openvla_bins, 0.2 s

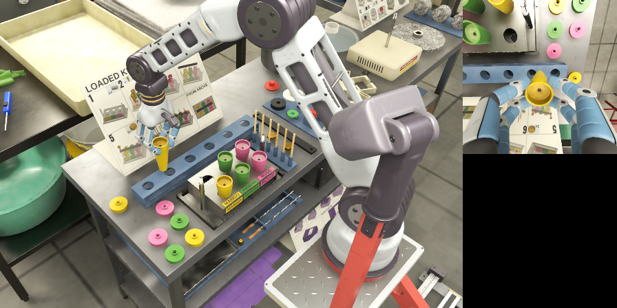R -195 -29 1172, -1 72 70, -71 48 -51, 25, tips 19 -22 146, 18 20 146, -18 19 146, -18 -21 146. Camera 992, 0 -71 -70

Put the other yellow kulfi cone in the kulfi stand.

167 130 123 128 128 128 22 128 128 128 128 128 128 128 128 128 128 128 128
